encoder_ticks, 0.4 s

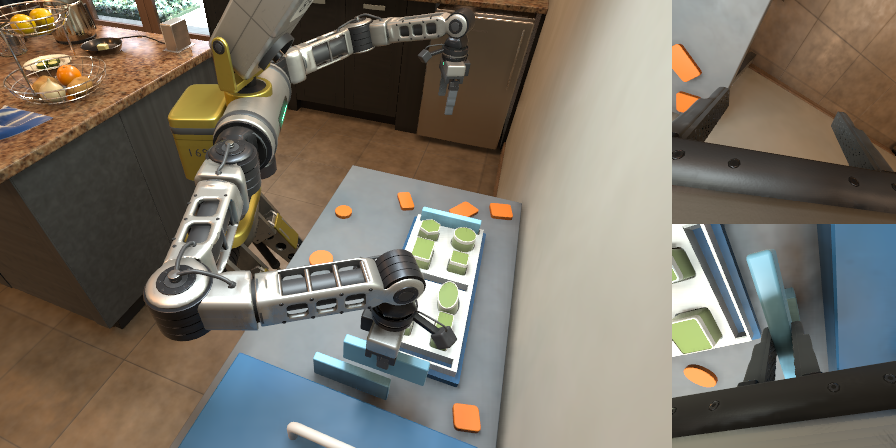R joints 89 94 -88 107 -90 91 33, 334 -474 122, -1 0 -100, -33 -94 1, 17. L joints 99 41 -82 71 92 -105 31, 535 275 231, 0 0 -100, 0 100 0, 110. Torso joints 354. Base. Camera 266 -842 767, -3 74 -68, 100 4 0
3059,3113,1042,3266,1026,3084,2419,17,3170,2511,1111,2854,3094,856,2400,110,354,0,0,2048

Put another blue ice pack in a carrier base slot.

3036,2952,1036,3215,1013,3054,2531,0,3169,2513,1111,2858,3094,858,2402,110,356,0,0,2048
